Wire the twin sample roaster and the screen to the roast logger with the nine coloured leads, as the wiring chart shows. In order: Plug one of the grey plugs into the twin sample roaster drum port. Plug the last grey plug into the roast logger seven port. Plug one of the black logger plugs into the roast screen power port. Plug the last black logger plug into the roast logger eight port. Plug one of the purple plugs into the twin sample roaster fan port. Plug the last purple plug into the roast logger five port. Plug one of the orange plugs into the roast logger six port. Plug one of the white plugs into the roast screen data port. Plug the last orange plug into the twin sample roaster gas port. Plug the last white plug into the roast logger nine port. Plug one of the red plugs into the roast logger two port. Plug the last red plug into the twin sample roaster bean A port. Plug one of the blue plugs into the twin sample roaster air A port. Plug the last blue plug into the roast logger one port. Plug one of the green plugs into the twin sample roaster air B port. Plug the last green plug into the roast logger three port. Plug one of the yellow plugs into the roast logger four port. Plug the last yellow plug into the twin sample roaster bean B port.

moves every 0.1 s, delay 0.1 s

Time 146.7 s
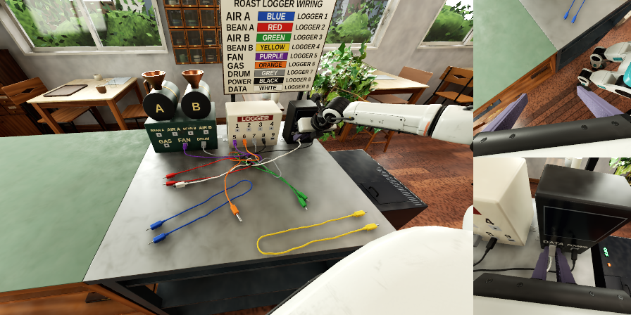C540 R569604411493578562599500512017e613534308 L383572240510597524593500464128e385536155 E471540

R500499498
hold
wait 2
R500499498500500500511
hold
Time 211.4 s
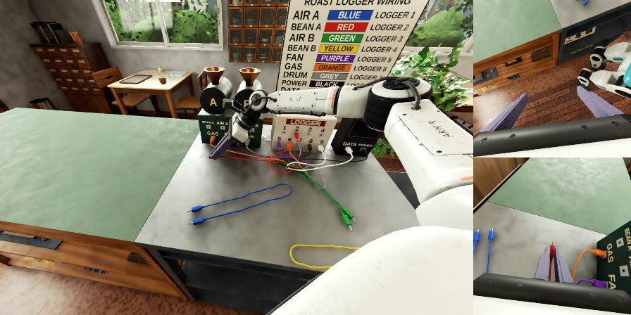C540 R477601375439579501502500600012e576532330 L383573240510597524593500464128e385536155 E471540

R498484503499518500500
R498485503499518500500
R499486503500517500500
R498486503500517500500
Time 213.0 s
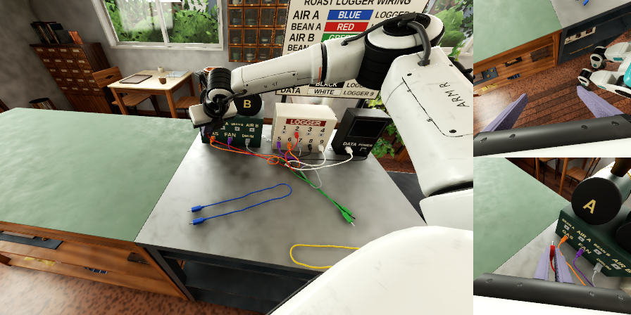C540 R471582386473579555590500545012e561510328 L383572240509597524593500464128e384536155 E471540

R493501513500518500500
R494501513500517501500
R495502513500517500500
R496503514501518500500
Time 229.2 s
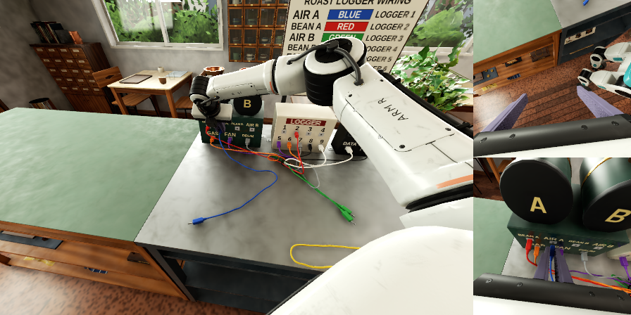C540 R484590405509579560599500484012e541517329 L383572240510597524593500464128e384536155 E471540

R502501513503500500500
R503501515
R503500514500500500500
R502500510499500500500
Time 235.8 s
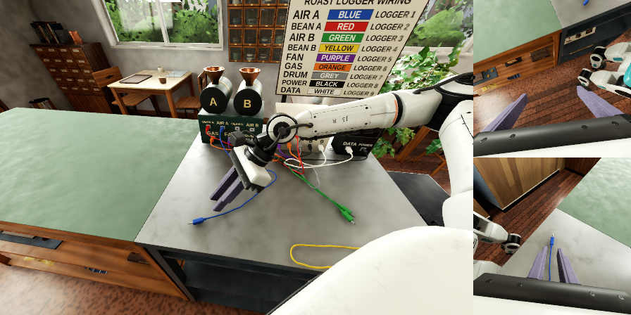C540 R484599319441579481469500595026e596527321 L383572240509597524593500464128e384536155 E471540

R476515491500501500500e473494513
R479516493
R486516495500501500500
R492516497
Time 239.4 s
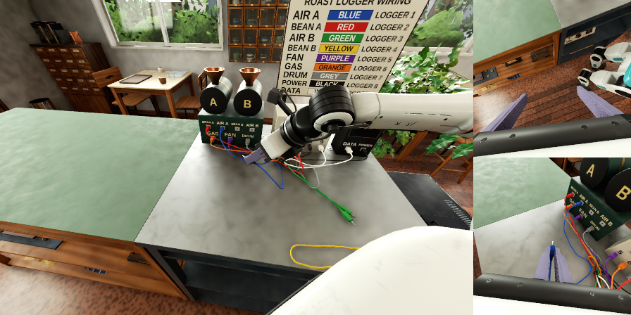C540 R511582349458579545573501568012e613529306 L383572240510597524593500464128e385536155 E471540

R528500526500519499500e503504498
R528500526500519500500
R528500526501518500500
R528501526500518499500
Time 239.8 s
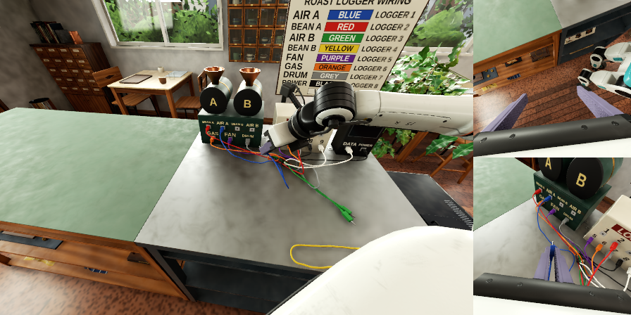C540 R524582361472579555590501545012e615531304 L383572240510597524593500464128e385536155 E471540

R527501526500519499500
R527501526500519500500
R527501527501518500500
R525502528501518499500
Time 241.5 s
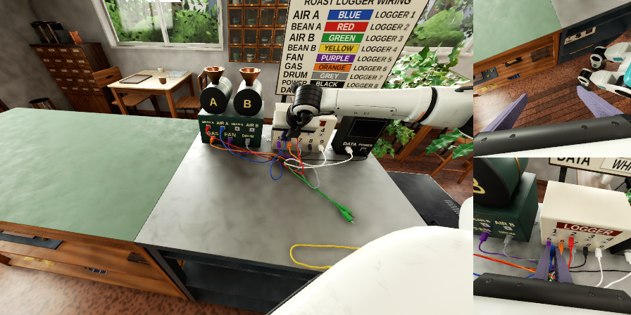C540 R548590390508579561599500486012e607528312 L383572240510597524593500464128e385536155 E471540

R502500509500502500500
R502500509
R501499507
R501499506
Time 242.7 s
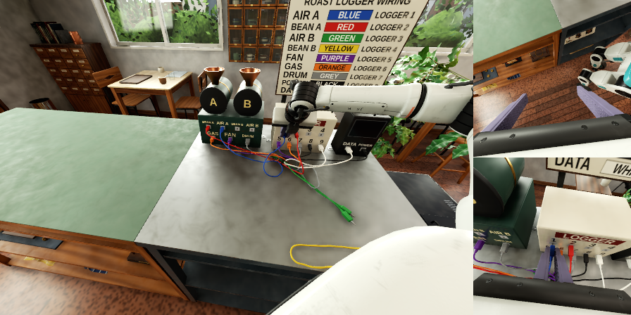C540 R549590397509578561599500485012e605527315 L383572240510597524593500464128e385536155 E471540

R503501514
R503501513499500500500
R503501510498500500500
R503502510504501499500
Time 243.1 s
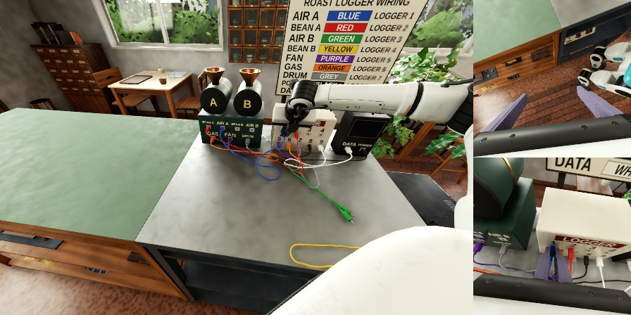C540 R549590399509580560599500485012e604527316 L383572240510596524593500464128e385536155 E471540

R502503510510501499500
R503502510507500499500
R503501510500500500500
hold
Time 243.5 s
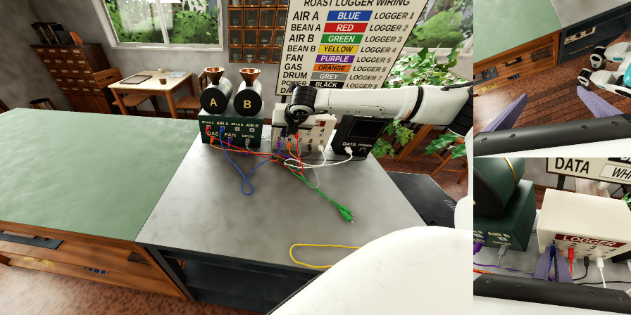C540 R549591399510577563599500485012e604528315 L383572240510597524593500464128e385536155 E471540

R502501510
hold
hold
R501500504500500500500
R501499499499500501500
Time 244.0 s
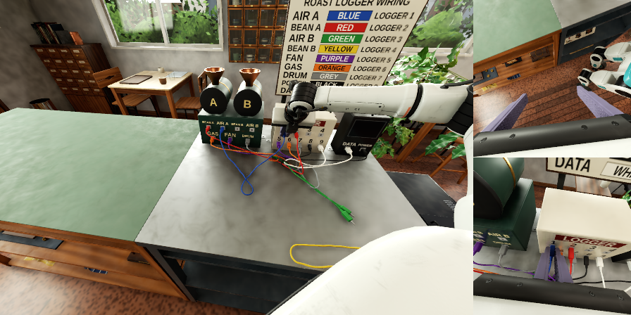C540 R549590399510578562599500485012e604527316 L383572240510597524593500464128e385536155 E471540

R500499498
R500499498500500500500
hold
hold
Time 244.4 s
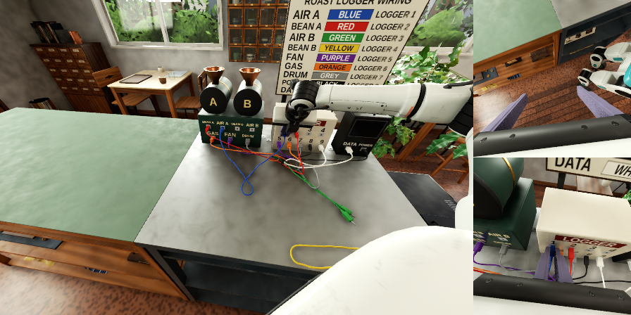C540 R549590398509579561599500485012e604527314 L383572240510597524593500464128e385536155 E471540

R500499498500501500511
hold
hold
hold
hold
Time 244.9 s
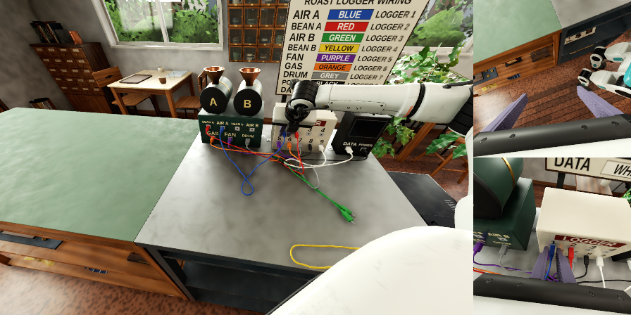C540 R549590398509579561599500484023e604527315 L383572240510597524593500464128e385536155 E471540

hold
hold
hold
R499490491500499500500 L506500509501505499500
R498481482499497500500 L513500519503509499500
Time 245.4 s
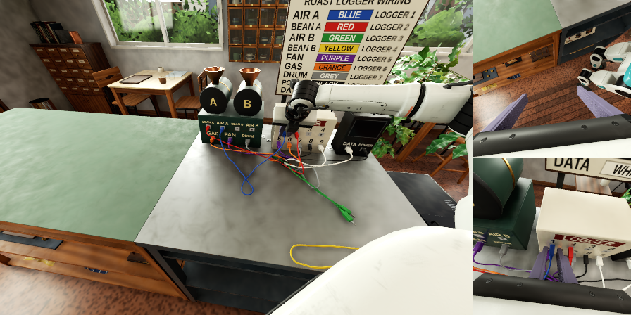C540 R549590398509579561599500484023e604527315 L383572240510597524593500464128e385536155 E471540

R499482477497492500500 L518502526504513498500
R500488474496486500500 L521503531504516498500
R500493475496483500500 L523504534504516498500
R501496477496483500506 L523505534504516497460
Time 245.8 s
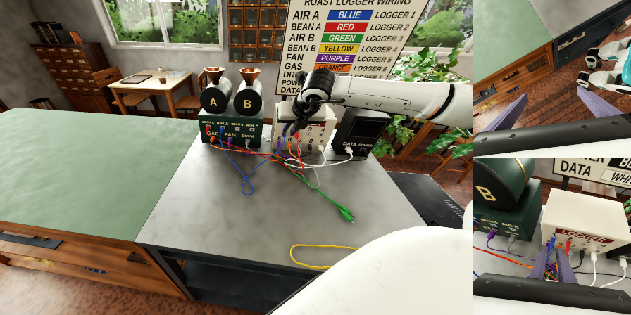C540 R548583388502581559600500497023e611529309 L391573251517595526585500447128e380536163 E471540

R501497478495483500500 L522505533504516496460
R501496478495483499500 L522505533505516496460
R502495478495484499500 L522505533505517496500
R502494478495484499500 L522505533504516496460
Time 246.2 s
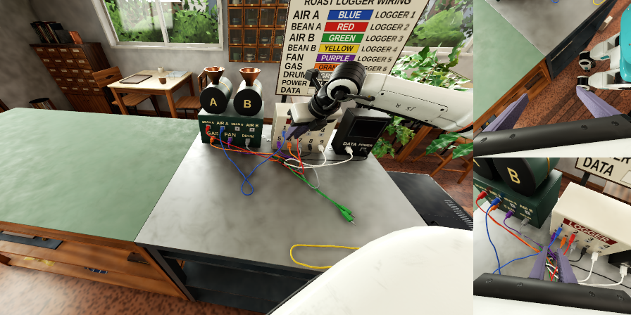C540 R549581378488584552597500523026e619535300 L401575266529592526569499427114e375536177 E471540

R502495479496483498500 L522505533503516496460
R503495479496483498500 L522505533503516496460e496502541
R503494479496483498500 L523506533503516496460e499502542
R502494478496483497500 L522505533503516496460e502504544
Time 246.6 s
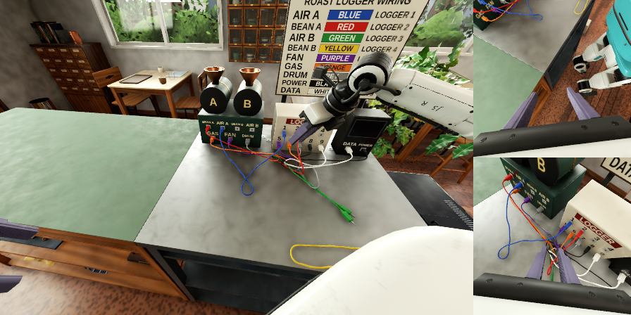C540 R550579368477588542588500547029e622539294 L411578280541589521547499412067e372538195 E471540

R502495479496484497500 L522505533502516495478e505506545
R503495479496484497500 L522505534502516495500e508504545
R503495479496483497500 L522505533502516495500e512504547
R502494479496483497500 L522504533502516495500e516506547
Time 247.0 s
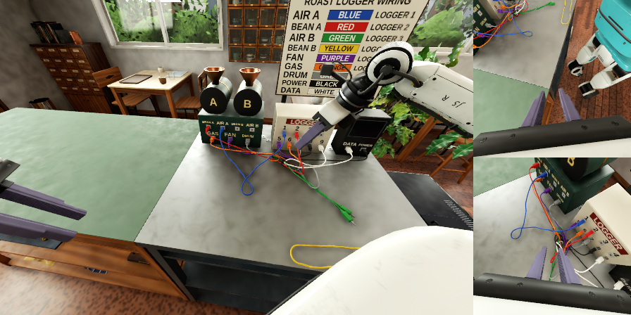C540 R551576358472591531573499568029e624541292 L421580296552585512523499403026e374540215 E471540

R502494478496483497500 L522504533501516495500
R503495478497483496500 L522504533501515496500
R503496479498484496500 L519503528501513497500
R502496478497484496500 L514501521501510498500
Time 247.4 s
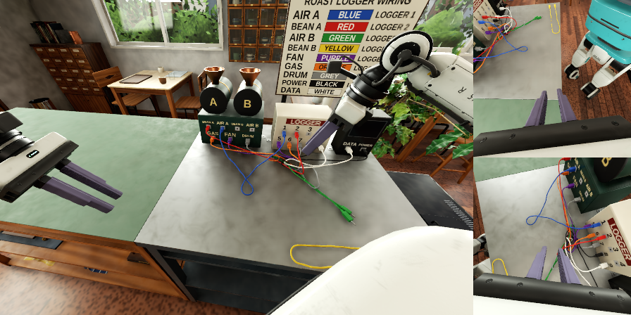C540 R552573348470594519553500585029e624541291 L431582310560580498498499400026e384542238 E471540

R502497478497483496500 L507500512500505499500
R502498478498483496500
R502499480499486496500
R501500485499489497500
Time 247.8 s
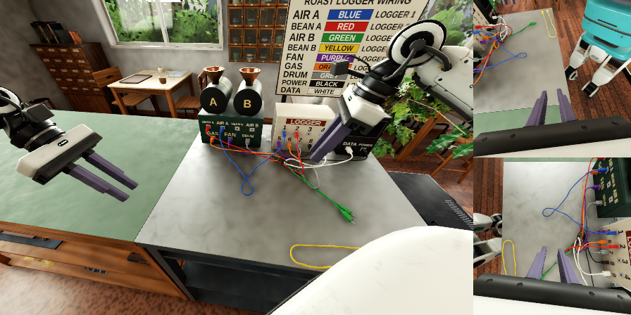C540 R553572339472596509529500596029e624541291 L434582316561579492488499401026e391541247 E471540

R500501492499494498500
hold
hold
hold
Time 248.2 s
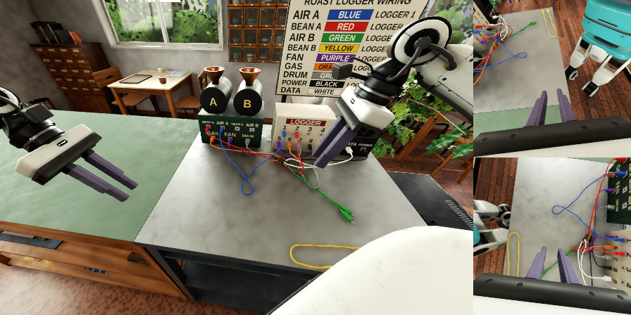C540 R554572335475597505519500598029e624541291 L434582316561579493489499401026e391541247 E471540

B500500498
B500500492
B500500484
R501500500 B500500475
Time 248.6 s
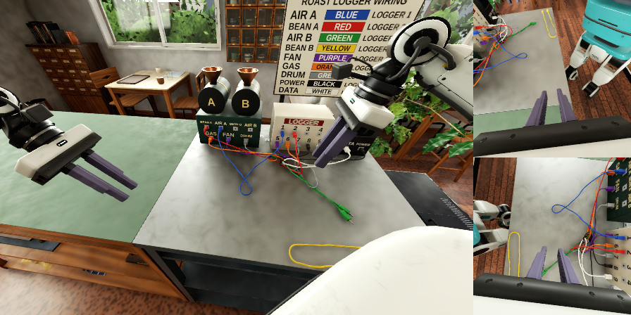C540 R554572335475597505519500598029e624541292 L434582316561579493489500401026e390541246 E471540

L501500500 B500500466
R501500500 B500500459
R501500500 L501500501 B500500452
B500500445
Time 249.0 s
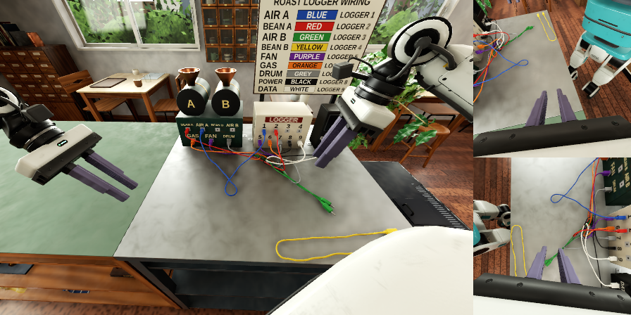C540 R554572335475597505519500598029e623541293 L435582316561579493489499401026e390541245 E471540

B500500439
R501500500 B500500434
B500500430
L501500500 B500500426
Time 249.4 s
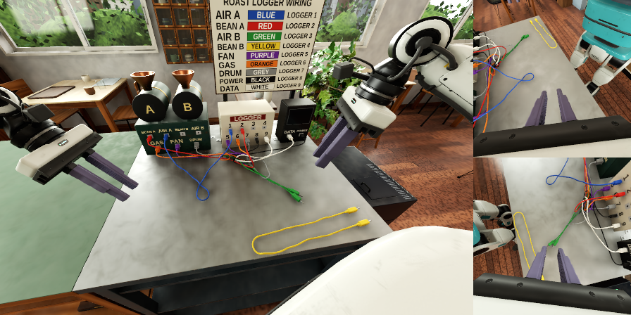C540 R554572335475597505519500598029e622541294 L435582316561579493489499401026e390541244 E471540

B500500423
R500500499 B500500421
B500500420
B500500420
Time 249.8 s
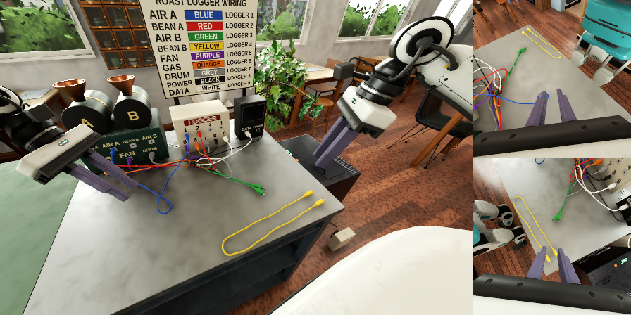C540 R554572334475597505520500598029e622541294 L435582316561579492489499401026e390541243 E471540

B500500421
L500500500501500500500 B500500423
B500500425
B500500429
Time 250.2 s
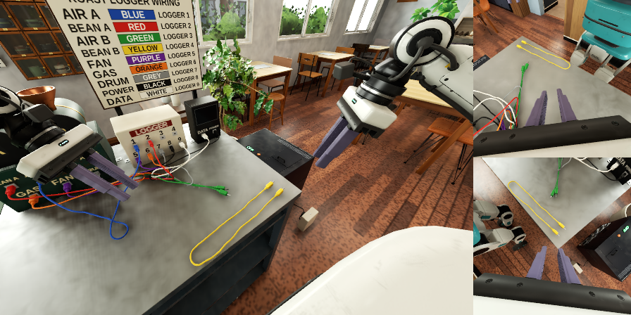C540 R554572334475597505520500598029e622541294 L435582316561579493488500401026e390541244 E471540

B500500433
B500500438
B500500444
B500500451
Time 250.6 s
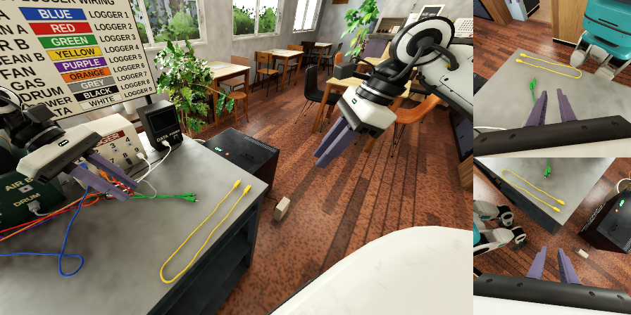C540 R554572334475597505520500598029e623541293 L435582316561579493488500401026e390541244 E471540

R499500500 L499499500 B500500459
B500500466
L499500499 B500500474
R500500501 B500500482
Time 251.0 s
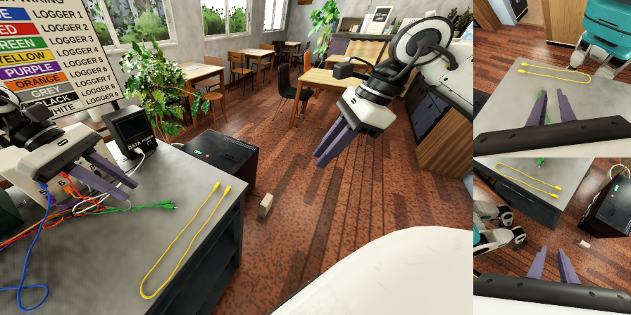C540 R554572335475597505520500598029e623541292 L435582316561579493488500401026e390541246 E471540

R499500501 B500500491
L499500500
hold
hold
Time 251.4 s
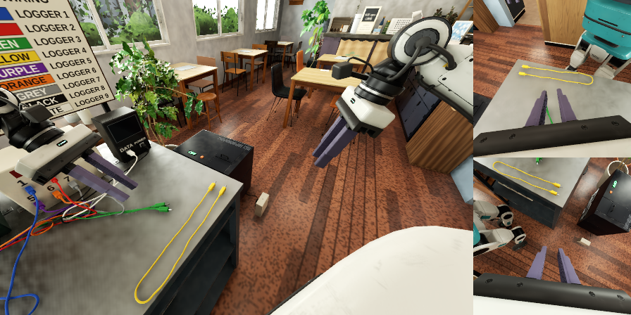C540 R554572335475597505519500598029e624541291 L434582316561579493489500401026e390541247 E471540

hold
E502500
E517500
E545500
E579500
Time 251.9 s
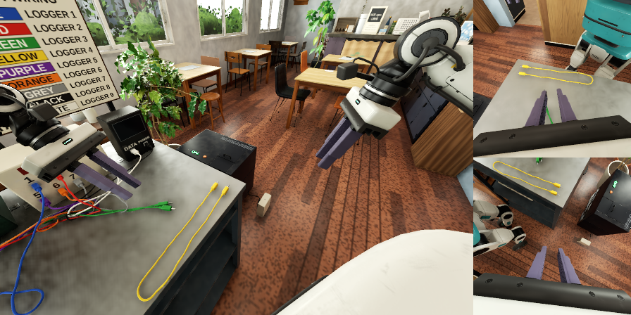C540 R558572333475597506523500597029e626541286 L438582318561579491485500401026e391541251 E473540

E608500
E626500
E629500
E617500
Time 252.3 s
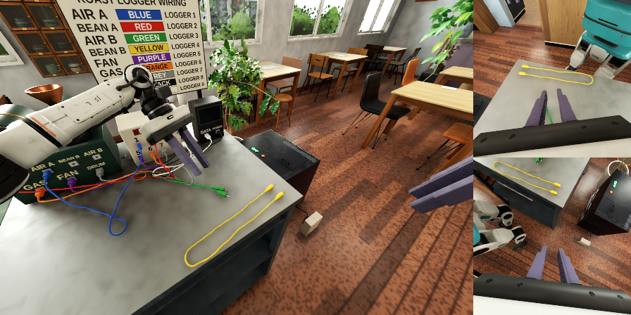C540 R598572296481597517565500576029e638541223 L484582337550579464442500419026e412541298 E500540

E592500
E557500
hold
hold
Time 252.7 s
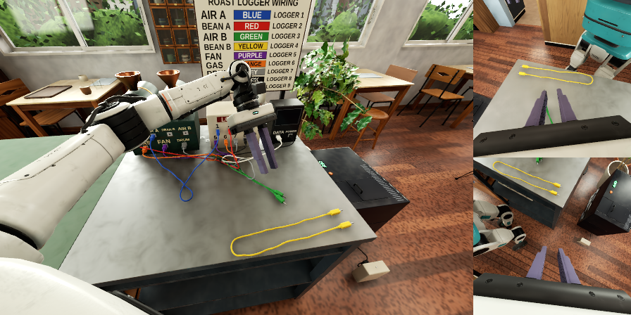C540 R615572255488597523588500547029e625541172 L525582335533579448416500446026e443541326 E522540

hold
hold
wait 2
L504507506500501500500
L507516513500503500500
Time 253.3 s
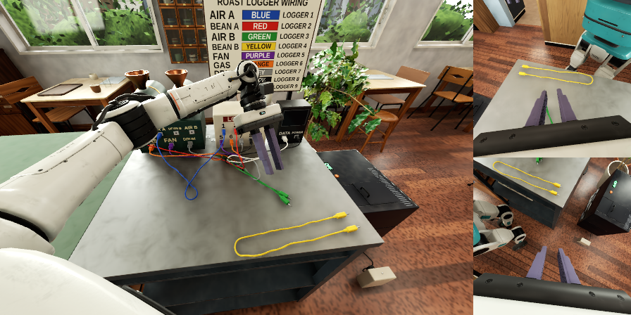C540 R615572252489597523589500545029e624541170 L527582335532579448415500448026e445541327 E523540

L509529516500504500500
L510536516500505500500
L509529514500504500500
L507518511500502500500
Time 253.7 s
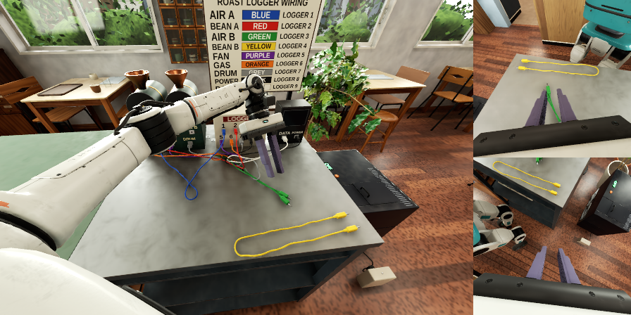C540 R615572252489597523589500545029e624541170 L531593341529579445412500453026e458544325 E523540

L504509508501501500500
L502504504
L501501502
L501501501
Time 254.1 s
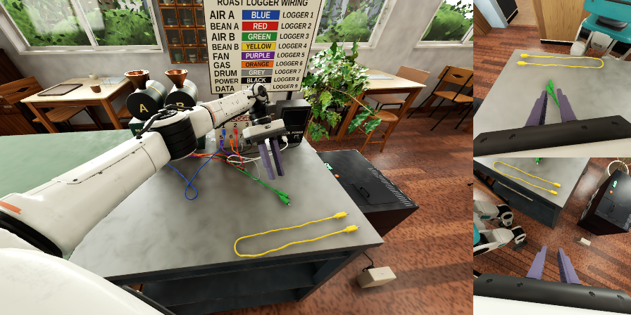C540 R615572252489597523589500545029e624541170 L533598344528578445411500455026e468544323 E523540

hold
hold
hold
L507503490500499500495
